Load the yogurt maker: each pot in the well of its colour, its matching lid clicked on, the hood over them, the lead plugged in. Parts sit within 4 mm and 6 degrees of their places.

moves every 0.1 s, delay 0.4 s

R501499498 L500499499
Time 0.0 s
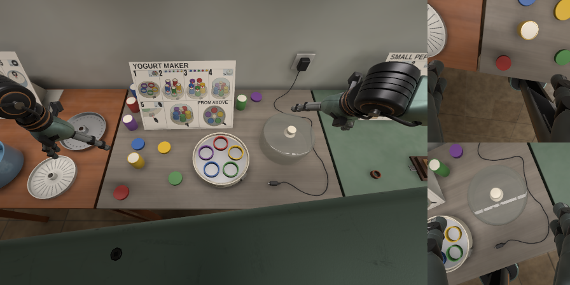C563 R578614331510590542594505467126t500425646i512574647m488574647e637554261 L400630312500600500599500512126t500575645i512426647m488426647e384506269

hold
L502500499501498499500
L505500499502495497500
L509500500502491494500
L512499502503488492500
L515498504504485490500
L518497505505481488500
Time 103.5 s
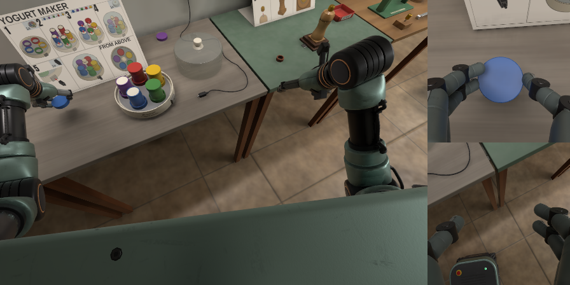C563 R564608352500584554600500501086t500448646i512551647m488551647e594615273 L358638367474586544592509537048t500537646i512476646m488469647e395604267

L552483504499511500500
L553484504500510500500
L553486503500510499500
L553489503500511499500
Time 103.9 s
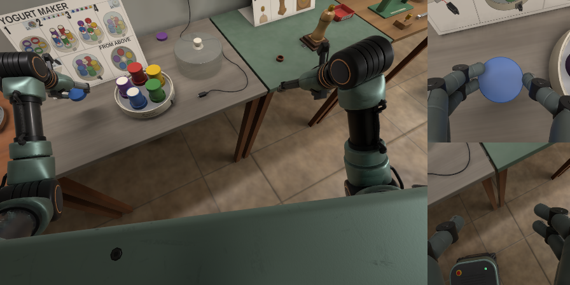C563 R564608352500584554600500501086t500448646i512551647m488551647e594615273 L379629369482586547597509522048t500537646i512476646m488469647e402608268

L553492503500511500500
L553497504500510500500
L549502503500509500500
L535509502500507500500
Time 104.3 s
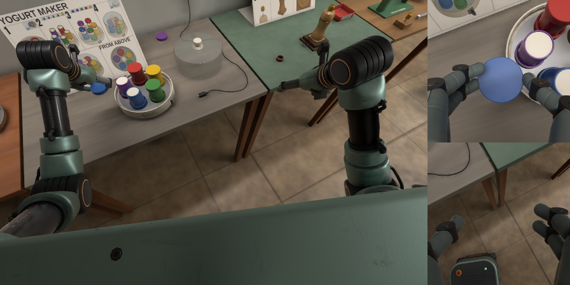C563 R564608352500584554600500501086t500448646i512551647m488551647e594615273 L402623371489586549599508507048t500537646i512476646m488469647e414612273

L521512500500504499500
L508509499500502499500
hold
hold
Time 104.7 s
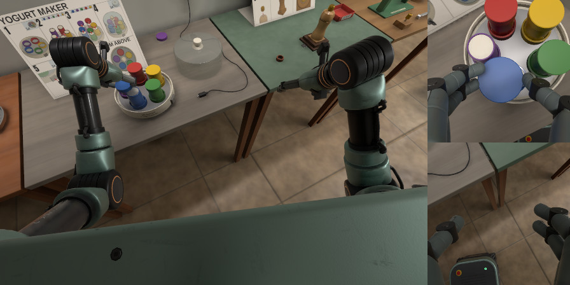C563 R564608351500584554600500501086t500448646i512551647m488551647e594615273 L423623373496586550599509493048t500537646i512476646m488469647e431615276

hold
hold
hold
L499499499
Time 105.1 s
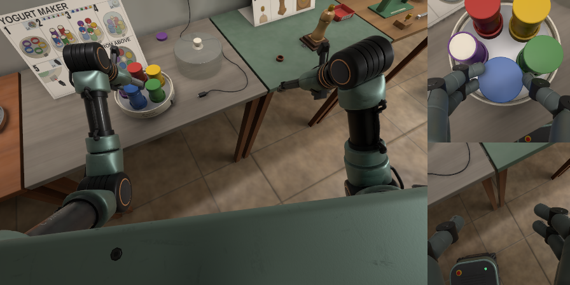C563 R564608352499584554600500501086t500448646i512551647m488551647e594615273 L427626373498586550599508490048t500537646i512476646m488469647e436616275

L498499499
hold
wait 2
L498503499
L497506498
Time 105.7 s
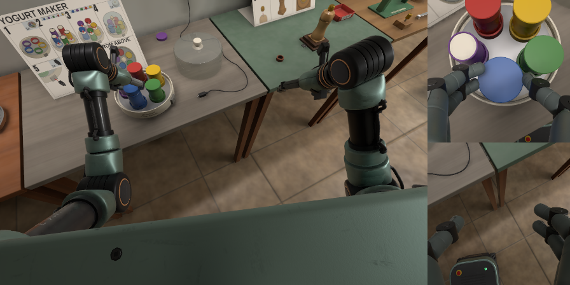C563 R564608352499584554600500501086t500448646i512551647m488551647e594615273 L426626373498586550599508490048t500537646i512476646m488469647e435616275

L498508498
L499508498
L499508498
L500507499
L500504499
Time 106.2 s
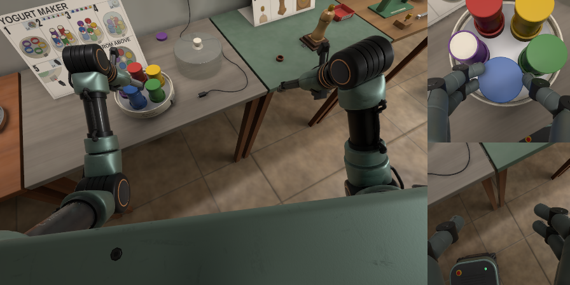C563 R564608352499584554600500501086t500448646i512551647m488551647e594615273 L426628373498586550599508490048t500537646i512476646m488469647e435616274

hold
hold
Lt500490498i500506498m500510498
L500499499t500497500i500502500m500503500
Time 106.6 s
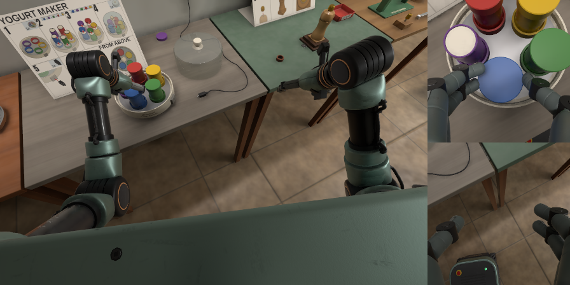C563 R564608352499584554600500501086t500448646i512551647m488551647e594615273 L425631373498586550599508490048t500537646i512476646m488469647e435617273

Lt500501500i500499500m500499500
L500498499t500502500i500498500m500498500
L500497499t500503500i500496500m500497500
L499495499t500504500i500495500m500496500
L498490499t500512500i500481500m500487500
L495486499t500509500i500482500
L483487500t500504500
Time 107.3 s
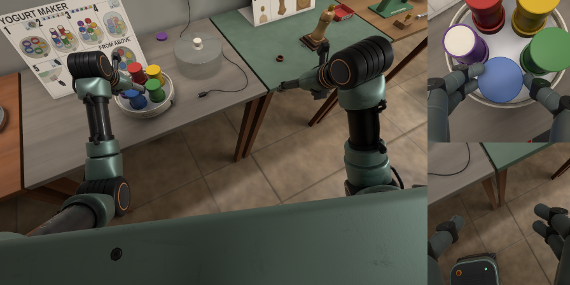C563 R564608352499584554600500501086t500448646i512551647m488551647e594615273 L425631373498586550599508490051t500539646i512475646m488467647e435617273

L471493500
L471500500
L481506500
L492510499
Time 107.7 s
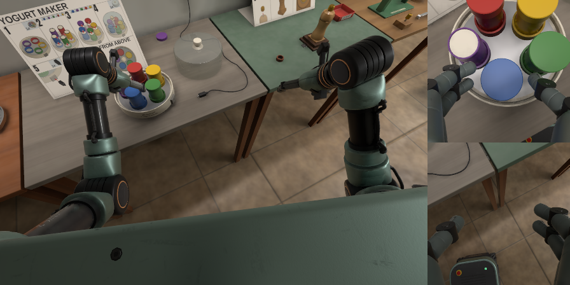C563 R564608352499584554600500501086t500448646i512551647m488551647e594615273 L425629373498586550599508490066t500546646i512465647m488460647e434616274

L498513499
L500518498t500499500
L499523499
L498522499
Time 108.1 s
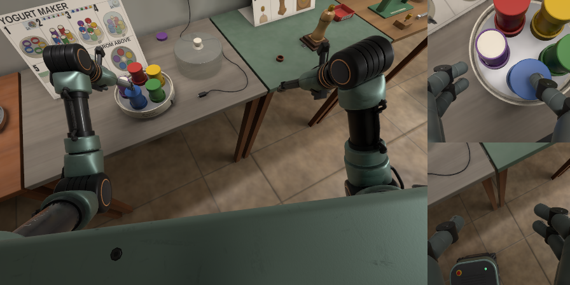C563 R564608352500584554600500501086t500448646i512551647m488551647e594615273 L415628373498586550599508490076t500547646i512455647m488454647e424615274

L497522499
hold
hold
L498507499t500505502i500496500m500497500
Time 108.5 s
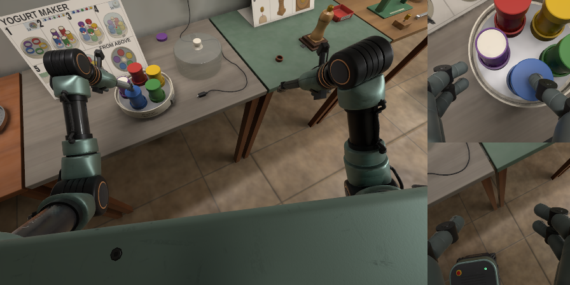C562 R564608352499584554600500501086t500448646i512551647m488551647e593616274 L414629375500585553599506490075t500546645i512455647m488454647e422615274

L498494498t500508502i500494500m500495500
L499484495t500509501i500495500
L500475488501498504500t500506500
L499471471502494501500t500500499
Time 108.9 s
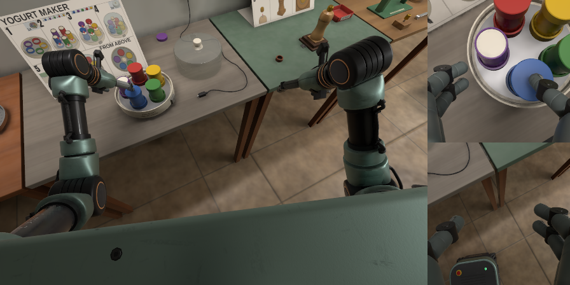C562 R564608352499584554600500501086t500448646i512551647m488551647e593616274 L414629375502585553599504490075t500546644i512455647m488454647e421615274

L497473456502490499500
L495478448502487497500
L495484445502486496500t500499500
L495487446502487497500
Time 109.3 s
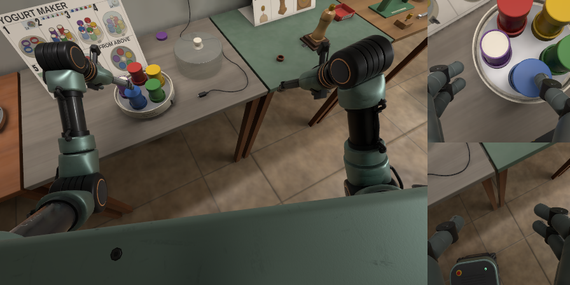C563 R564608351500584554600500501086t500448646i512551647m488551647e594615272 L414624371498586551599507491088t500554646i512450647m488450647e422614273

L495487448502488497500
L496489458501491497500
L497493470500495498500
L499497484
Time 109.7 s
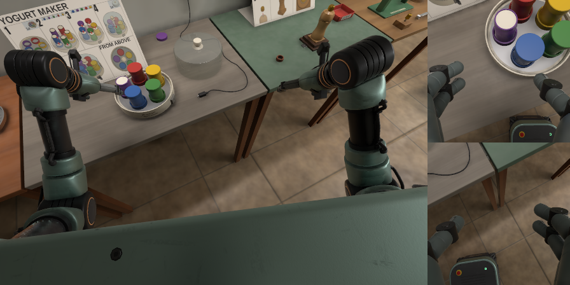C563 R564608352499584554600500501086t500448646i512551647m488551647e594615273 L412614352492584553600504509086t500553645i512449647m488449647e415618262

hold
hold
hold
hold
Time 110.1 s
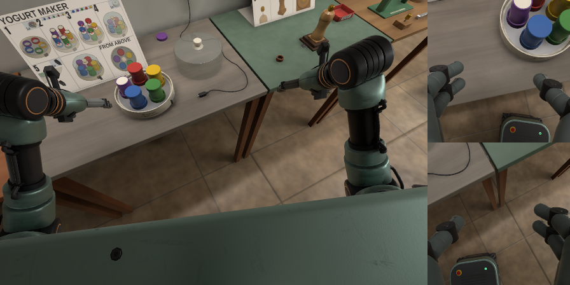C563 R564608352499584554600500501086t500448646i512551647m488551647e594615273 L410610334488583554598500522086t500552645i512449647m488449647e401616248

hold
hold
L500499498
hold
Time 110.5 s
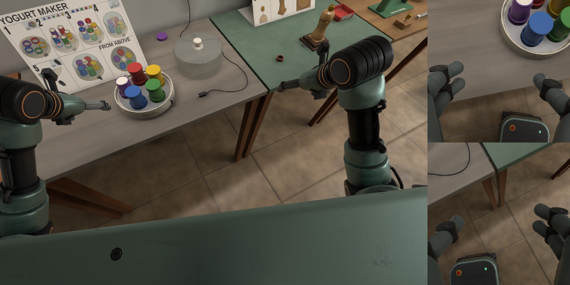C563 R564608352500584554600500501086t500448646i512551647m488551647e594615273 L410610333488584553598500522086t500552645i512449647m488449647e399616247

hold
hold
B503501502
B510503508
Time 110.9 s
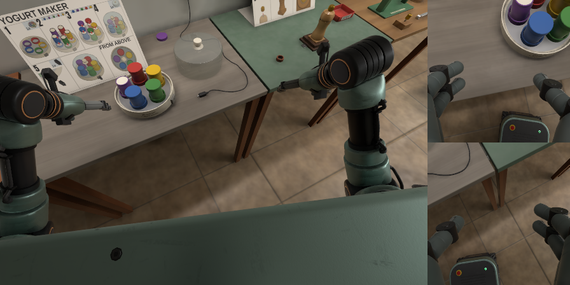C563 R564608352500584554600500501086t500448646i512551647m488551647e594615273 L411610333488584553598500522086t500552645i512449647m488449647e399616247

B521506517
B532509526
B542512534
B551514542
B557516547
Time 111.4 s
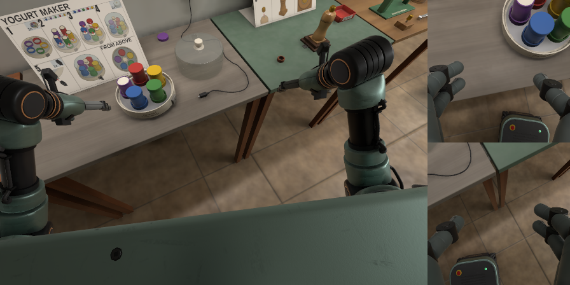C562 R564608352499584554600500501086t500448646i512551647m488551647e593616274 L410609333488584554598500522086t500552645i512449647m488449647e398616248

B562518551
B563519552
B564520553
B563519551
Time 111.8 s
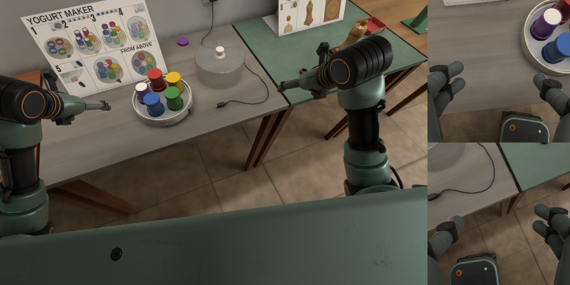C563 R564608352499584554600500501086t500448646i512551647m488551647e593616274 L410610333488584553598500522086t500552645i512449647m488449647e399616248

B558517548
B552515544
B546513539
B537510530
